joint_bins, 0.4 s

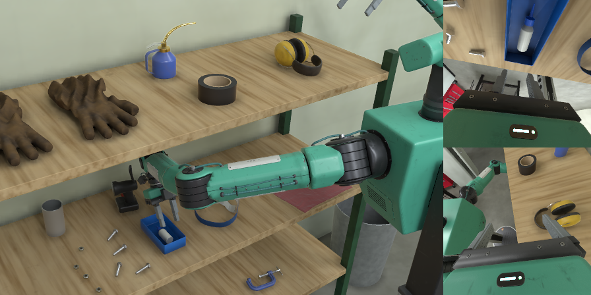R joints 117 30 -69 76 -39 91 -30, 523 -49 1626, -18 71 -68, 98 18 -7, 110. L joints 57 72 -75 74 -89 98 14, 456 614 990, -45 -10 -89, 23 -97 -1, 43. Torso joints 809. Camera -849 1052 2085, 78 -37 -51, -41 -91 4

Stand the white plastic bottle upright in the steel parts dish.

128 128 128 128 128 128 128 255 128 120 128 115 125 127 121 100 128
